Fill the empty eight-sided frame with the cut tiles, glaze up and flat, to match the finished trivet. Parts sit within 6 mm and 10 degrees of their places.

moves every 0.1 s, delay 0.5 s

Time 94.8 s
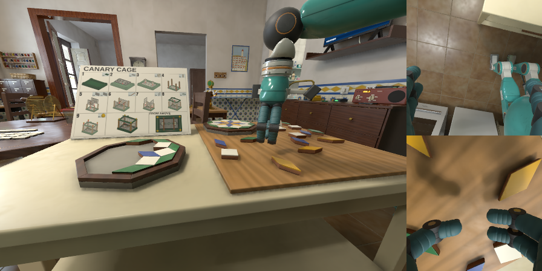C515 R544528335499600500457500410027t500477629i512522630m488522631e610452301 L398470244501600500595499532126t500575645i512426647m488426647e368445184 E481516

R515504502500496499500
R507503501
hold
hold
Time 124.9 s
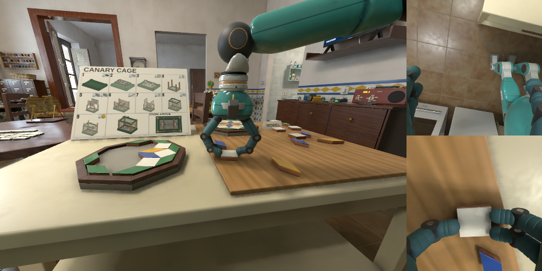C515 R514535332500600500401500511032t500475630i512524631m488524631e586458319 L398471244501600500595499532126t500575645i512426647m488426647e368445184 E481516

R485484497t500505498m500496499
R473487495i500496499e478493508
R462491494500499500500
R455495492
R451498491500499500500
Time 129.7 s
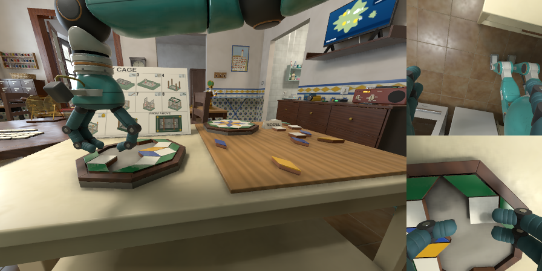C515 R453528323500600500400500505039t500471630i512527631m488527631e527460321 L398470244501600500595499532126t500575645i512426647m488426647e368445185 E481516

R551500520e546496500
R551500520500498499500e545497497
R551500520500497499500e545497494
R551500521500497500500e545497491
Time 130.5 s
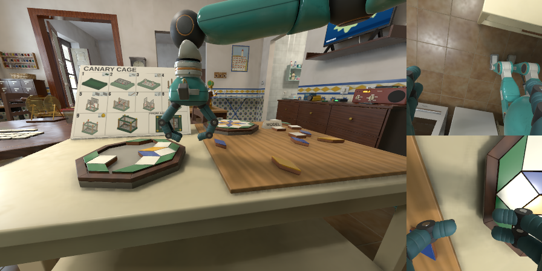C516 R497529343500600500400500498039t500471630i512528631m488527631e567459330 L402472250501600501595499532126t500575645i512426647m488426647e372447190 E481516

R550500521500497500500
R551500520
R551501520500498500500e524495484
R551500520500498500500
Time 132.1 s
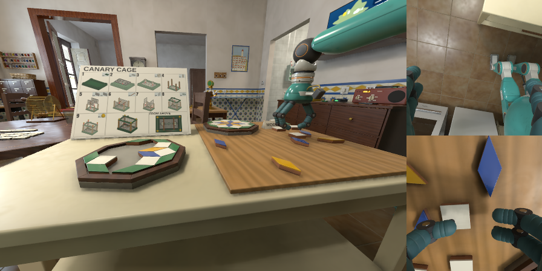C515 R577529371500600500401500484039t500471630i512528631m488527631e607455304 L398470244501600500595499532126t500575645i512426647m488426647e368445184 E481516

R501505499
R501510498500501500500
R501511498
R500508499
R500505500
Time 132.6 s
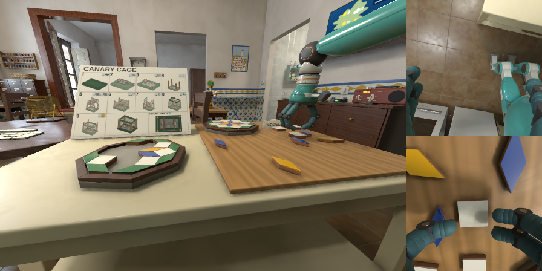C515 R581530372500600500402500483039t500471630i512528631m488527631e608455304 L398470244501600500595499532126t500575645i512426647m488426647e368445184 E481516

hold
hold
Rt500505500i500495500m500495500
Rt500506500
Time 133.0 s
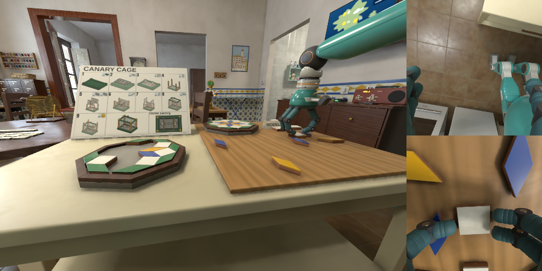C515 R582534372500600500401500483039t500471630i512528631m488527631e608456304 L398470244501600500595499532126t500575645i512426647m488426647e368445185 E481516

Ri500495500m500494500
Rt500498500i500498500m500499500
Rt500500499i500499499m500498499
Rt500502498i500498499m500497498
R500499500i500498499
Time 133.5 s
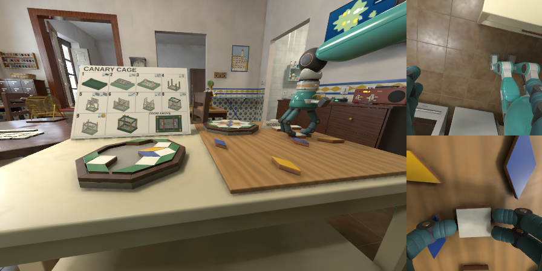C515 R582534372500600500401500483035t500473630i512526631m488525631e608457304 L398470244501600500595499532126t500575645i512426647m488426647e368445185 E481516

R500493500t500504499i500497499m500496499
R498487499i500496499
R491484495500499500500t500505498m500495499
R482485491499498499500t500506497i500495498m500494498
R471489486500496499500t500507497
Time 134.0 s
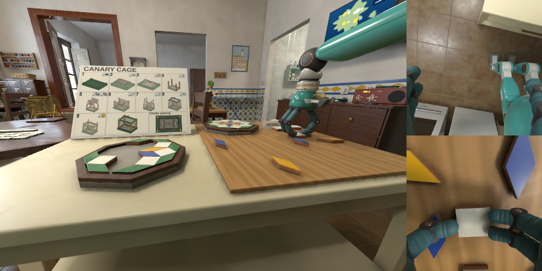C515 R582534372500600500401500483032t500474629i512523630m488523631e608457304 L398470244501600500595499532126t500575645i512426647m488426647e368445185 E481516

R462493482500495500500
R457497479500494500500
R453499478499494500500e491497507
R453500478499494500500e489498509
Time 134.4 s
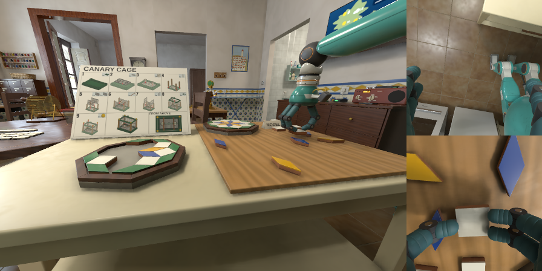C515 R579529370500600500402500482032t500474630i512523631m488522631e608454303 L398470244501600500595499532126t500575645i512426647m488426647e368445184 E481516

R453500478500494500500e487501511
R453500477500494501500e485501512
R452500477499494501500e481500514
R453500478499494500500
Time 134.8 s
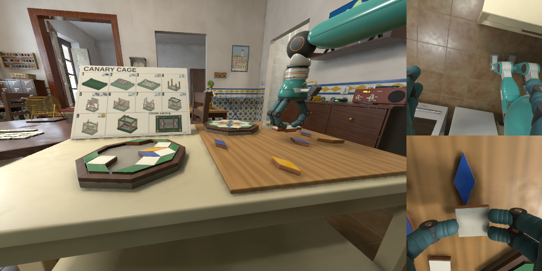C515 R562526363501600500403501475032t500474630i512523631m488522631e606453305 L398470244501600500595499532126t500575645i512426647m488426647e368445185 E481516

R453501477500494500500
R453500477500494500500
R453500477500494500500
R453500478500495501500e468501515
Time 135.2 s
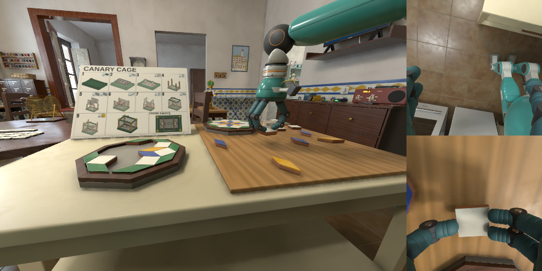C515 R542526353500600500406500466032t500474630i512523631m488522631e600453310 L398470244501600500595499532126t500575645i512426647m488426647e368445184 E481516

R453500478499495501500
R453499477499494500500
R453500477500494500500
R453500478500494500500
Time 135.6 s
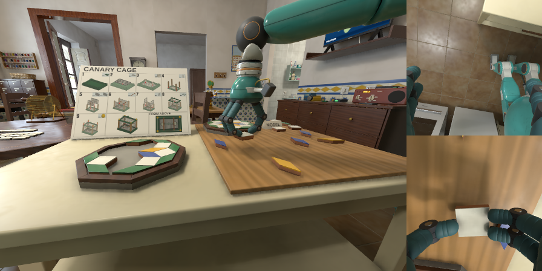C515 R521527343501600500409501458032t500474630i512523631m488522631e588456317 L398471244501600500595499532126t500575645i512426647m488426647e368445184 E481516

R452500478500494501500e455501507
R453499478500494501500e454499504
R453500477500494500500e452500501
R455500478500494500500
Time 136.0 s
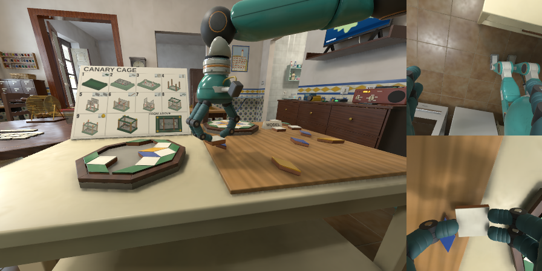C515 R501526334500600500413500450032t500474630i512523631m488522631e571457323 L398470244501600500595499532126t500575645i512426647m488426647e368445184 E481516

R458502480500494500500
R464503483500494501500
R470503486500494501500
R479504490500495501500
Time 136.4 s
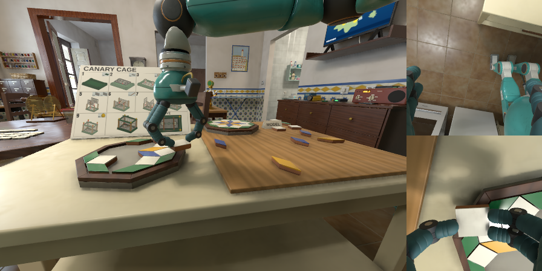C516 R484528329500600500418500443032t500474630i512523631m488522631e555459330 L402472250501600500595499532126t500575645i512426647m488426647e372447190 E481516

R487505493500497500500
R493504497
hold
hold
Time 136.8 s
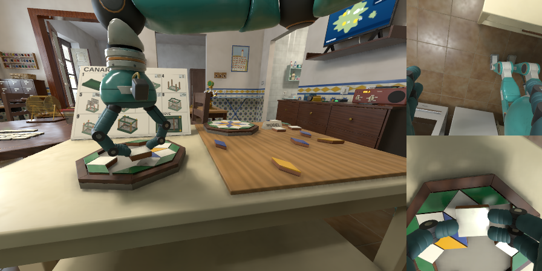C515 R463528316500600500423500436032t500474630i512523631m488522631e535460323 L398471244501600500595499532126t500575645i512426647m488426647e368445184 E481516

hold
R501502501
R501504502500501500500
R501506502
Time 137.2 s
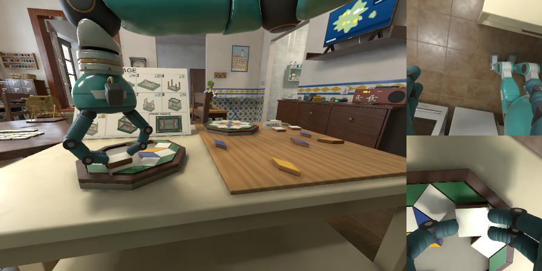C515 R458529314500600500426500433032t500474630i512523631m488522631e531461322 L398471244501600500595499532126t500575645i512426647m488426647e368445184 E481516

R500507501
R500507499
R500505498
hold
hold
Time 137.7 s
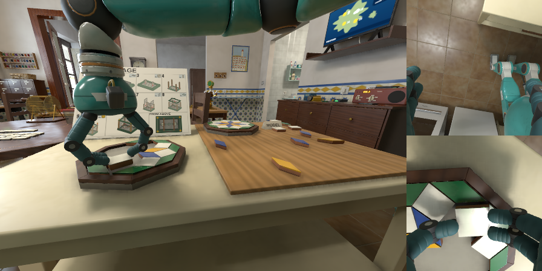C515 R458530314500600500425500434032t500474630i512523631m488522631e532462322 L398471244501600500595499532126t500575645i512426647m488426647e368445184 E481516

hold
Rt500504499i500498500m500497499
Rt500499500i500499500m500499500
Rt500498500i500502500m500502500
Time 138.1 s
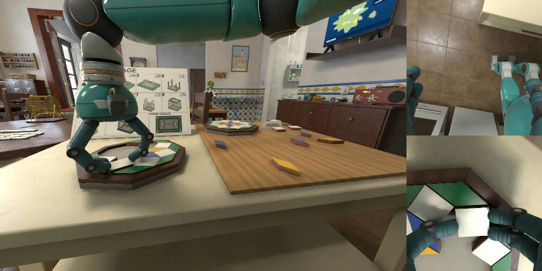C515 R458533314500600500425500434032t500474630i512523631m488522631e531463322 L398471244501600500595499532126t500575645i512426647m488426647e368445184 E481516

Rt500497500i500503500m500503500
Ri500504500m500505500
Ri500503500
hold
Rt500501500
R500497500
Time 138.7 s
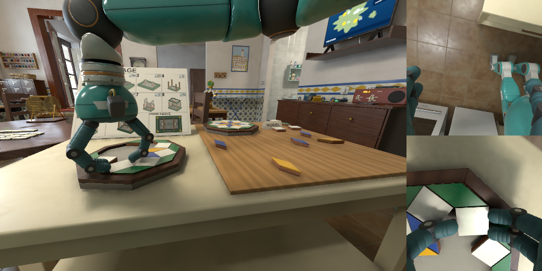C515 R458533314500600500425500434034t500472630i512524631m488524631e531463322 L398471244501600500595499532126t500575645i512426647m488426647e368445184 E481516

R500491500t500501499m500500499
R507488500t500502499i500499499m500499499
R519490500t500504499i500498499m500497499e517489504
R531494501t500503500i500497500m500497500
R541498501t500501500i500499500m500499500
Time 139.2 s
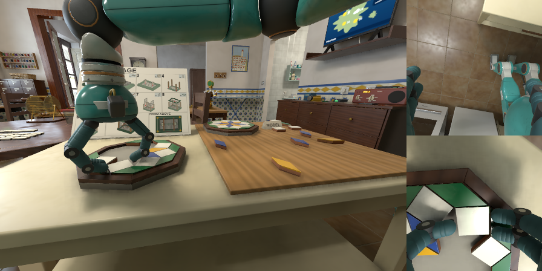C515 R458533314500600500425500434038t500471630i512527631m488527631e531463322 L398471244501600500595499532126t500575645i512426647m488426647e368445184 E481516

R547500502t500502499i500498499m500498499
R551500502t500498500i500500501m500499500
R553500502t500500499i500498500m500498500e551492498
R554500501500499500500t500502501i500498501m500498501e553491494
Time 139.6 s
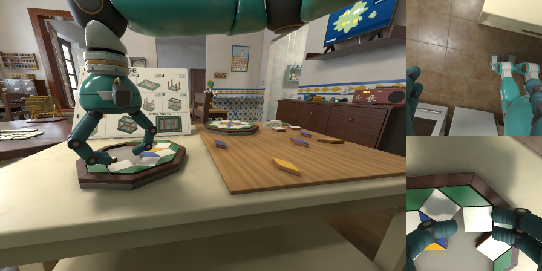C515 R462529314500600500425500434036t500473629i512526630m488526630e535460323 L398471244501600500595499532126t500575645i512426647m488426647e368445184 E481516

R554500501t500502500i500499500m500499500
R554501501500500499500t500502501i500499500m500499500
R553500502500500499500t500501500i500498500m500499500
R553500502i500499500
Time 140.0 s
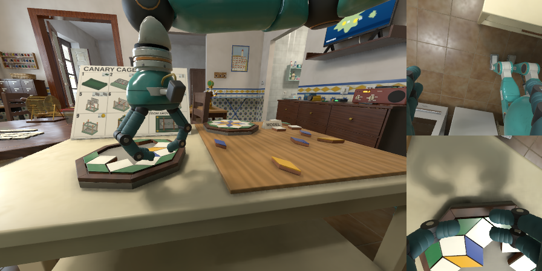C515 R484528315500600500425500434032t500475629i512524630m488524630e560457325 L398470244501600500595499532126t500575645i512426647m488426647e368445184 E481516

R553501502t500501499i500498499m500498499
R550501502t500501500i500501500m500499500
R544501502t500500501i500501500
R537502501t500500501i500501501m500501501
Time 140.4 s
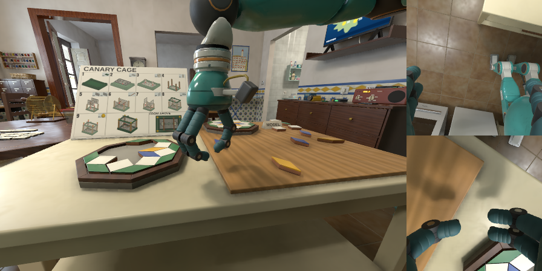C515 R507528315499600500426500433029t500477629i512523631m488523630e584455319 L398470244501600500595499532126t500575645i512426647m488426647e368445184 E481516

R529504501
R520505501500499500500
R512504500
R505501500
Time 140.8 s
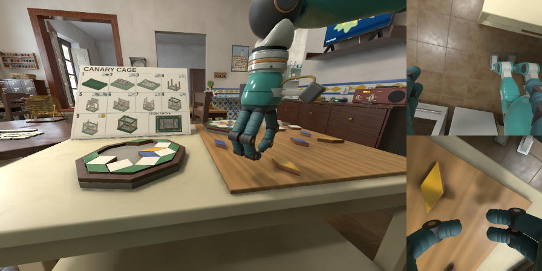C515 R527528315500600500426500433027t500478629i512521630m488521630e600453310 L398470244501600500595499532126t500575645i512426647m488426647e368445184 E481516

hold
hold
R499505501500501500500
R498510501
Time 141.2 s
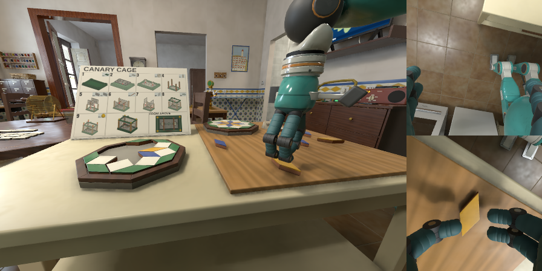C515 R540530316500600500426500432028t500477630i512522631m488522631e611451300 L398470244501600500595499532126t500575645i512426647m488426647e368445184 E481516

R499511500
R499509500
R500505500
hold
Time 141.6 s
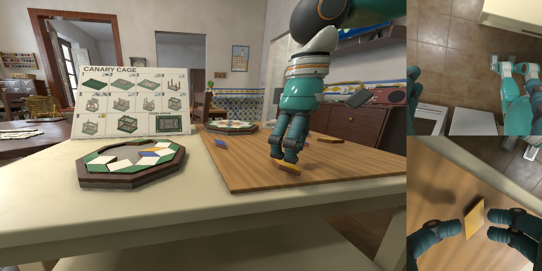C515 R542530316500600500426500432028t500477630i512522631m488522631e612451299 L398470244501600500595499532126t500575645i512426647m488426647e368445184 E481516

hold
Rt500504500i500495500m500495500
Rt500505500
Ri500494500m500495500
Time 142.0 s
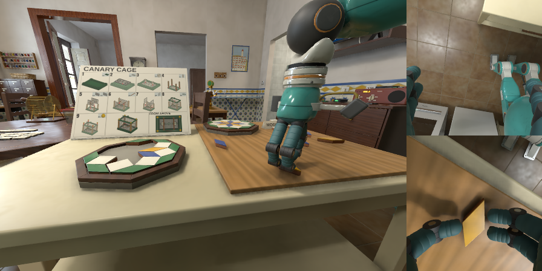C515 R541534316500600500426500433028t500477630i512522631m488522631e611453301 L398470244501600500595499532126t500575645i512426647m488426647e368445184 E481516

Rt500499499i500499499m500499499
Rt500501498i500498498m500498498
Rt500502498i500497498m500497498
R500499500i500498499m500498499
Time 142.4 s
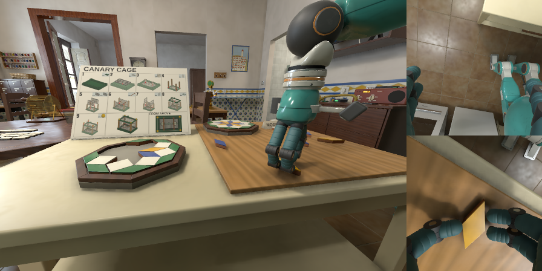C515 R541534316500600500426500433022t500480630i512520631m488519631e611453301 L398470244501600500595499532126t500575645i512426647m488426647e368445184 E481516

R500494500t500503499
R498487500i500498500m500497500e498492499
R490484500t500504498i500497499m500497499
R480485501t500505498m500496499
R468489502i500496498m500495498
R459494503
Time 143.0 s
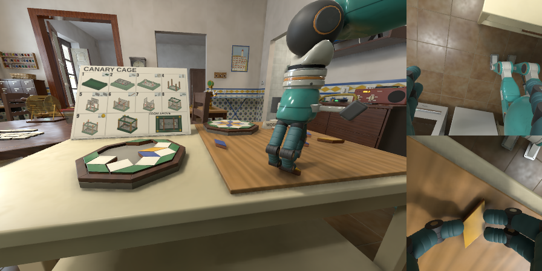C515 R541533316500600500426500433021t500480629i512518630m488518630e611453300 L398470244501600500595499532126t500575645i512426647m488426647e368445184 E481516

R453497503t500506497
R450499503i500496499
R448499503e449504527
R449500503
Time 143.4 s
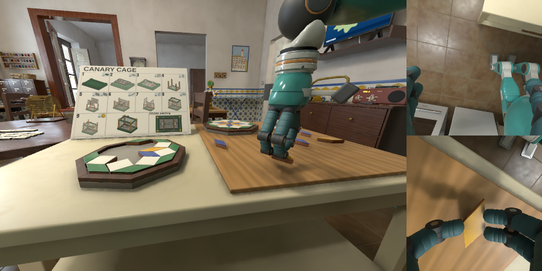C515 R533527317500600500426500433020t500480630i512518630m488518631e605451306 L398470244501600500595499532126t500575645i512426647m488426647e368445185 E481516

R449500503
R449499503
R449500503
R449500503
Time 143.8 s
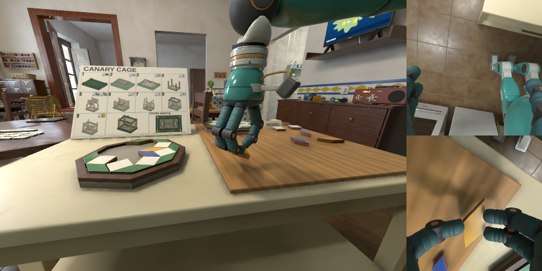C515 R512526318500600500426500433020t500480630i512518631m488518631e585454318 L398470244501600500595499532126t500575645i512426647m488426647e368445185 E481516

R451500503e452501502
R455500503
R461502502
R468504502
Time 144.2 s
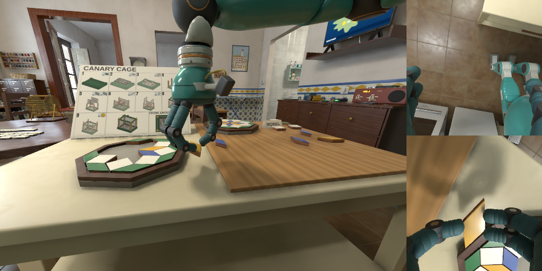C516 R494528324500600500426500433020t500480630i512518631m488518631e567458330 L402472250501600500595499532126t500575645i512426647m488426647e372447190 E481516

R477504502
R485505501
R493504500
hold
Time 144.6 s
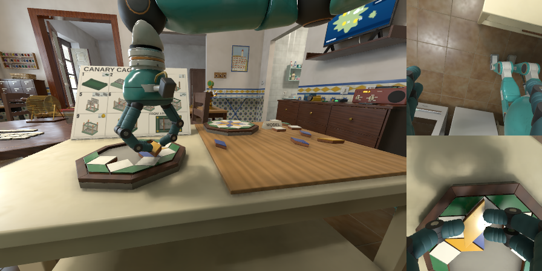C515 R470527321500600500426500433020t500480630i512518631m488518631e544458325 L398471244501600500595499532126t500575645i512426647m488426647e368445184 E481516

hold
R500502502
R500504503
R500507502
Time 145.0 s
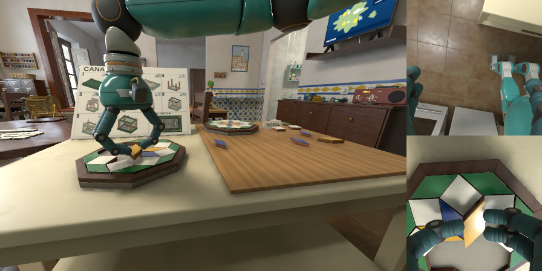C515 R463529321500600500426500433020t500480630i512518631m488518631e537460324 L398470244501600500595499532126t500575645i512426647m488426647e368445184 E481516

R500508500
R501507499500501500500
R501504498
R500502499
hold
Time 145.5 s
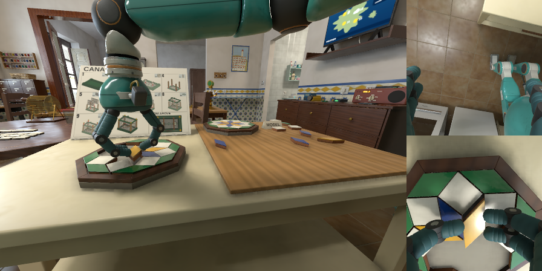C515 R463530322500600500426500433020t500480630i512518631m488518631e537461324 L398470244501600500595499532126t500575645i512426647m488426647e368445184 E481516

R500500500
hold
Rt500504498i500497499m500496499
Rt500501499i500499499m500499499
